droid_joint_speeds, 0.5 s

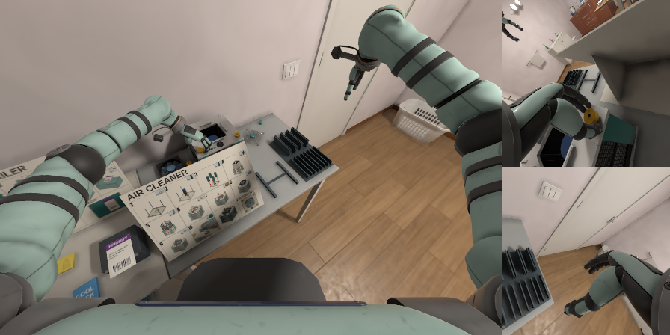R joints 75 53 -49 73 86 -110 96, 620 -322 406, -3 0 -100, 84 -54 -3, 69, tips 12 -2 104, 18 80 105, 3 80 105. L joints 63 40 -58 48 136 -86 -57, 561 206 190, 0 0 -100, 1 100 0, 34, tips 13 -16 104, 18 -62 105, 3 -62 105. Torso joints 385. Base. Head 0 52. Camera 79 0 705, 61 0 -79, 0 -100 0

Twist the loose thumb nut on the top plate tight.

[0.00, 0.00, 0.00, -0.01, 0.00, 0.00, -0.01, 0.15, 0.000, 0.000, 0.000, 0.000, 0.000, 0.000, 0.000, 0.000, 0.000, 0.00, 0.51, -0.49, 1.06, -1.21, 1.40, 1.92, 0.58, 0.000, 0.000, 0.000, 0.000, 0.000, 0.000, 0.000, 0.000, 0.000, -0.001, 0.000, 0.000, 0.000, 0.00, 0.00]
